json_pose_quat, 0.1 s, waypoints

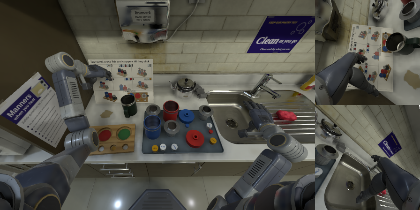R 444 -441 157, 41 -22 -88, 88 -15 45, 96, tips 15 -16 121, 25 135 106, 4 136 115, -16 131 110, -36 119 90. L 644 319 229, 32 29 -90, -68 74 0, 96, tips 15 12 123, 21 -106 124, 4 -106 125, -13 -107 122, -28 -104 102. Base. Head 0 49. Camera 112 0 651, 66 0 -75, 0 -100 0
{"right": {"position": [0.444, -0.441, 0.157], "rotation": [0.221, 0.751, 0.615, 0.095], "gripper": 0.096, "thumb": [0.015, -0.016, 0.121], "index": [0.025, 0.135, 0.106], "middle": [0.004, 0.136, 0.115], "ring": [-0.016, 0.131, 0.110], "little": [-0.036, 0.119, 0.090]}, "left": {"position": [0.644, 0.319, 0.229], "rotation": [0.204, -0.354, 0.909, 0.078], "gripper": 0.096, "thumb": [0.015, 0.012, 0.123], "index": [0.021, -0.106, 0.124], "middle": [0.004, -0.106, 0.125], "ring": [-0.013, -0.107, 0.122], "little": [-0.028, -0.104, 0.102]}, "base": [0.000, 0.000, 0.000], "head": [0.000, 0.851]}

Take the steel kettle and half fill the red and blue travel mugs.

{"right": {"position": [0.494, -0.421, 0.197], "rotation": [0.315, 0.638, 0.702, 0.027], "middle": [0.004, 0.137, 0.115], "little": [-0.036, 0.120, 0.089]}, "left": {"position": [0.645, 0.320, 0.229], "rotation": [0.208, -0.354, 0.909, 0.071]}, "base": [0.001, 0.000, -0.001], "head": [0.001, 0.846]}
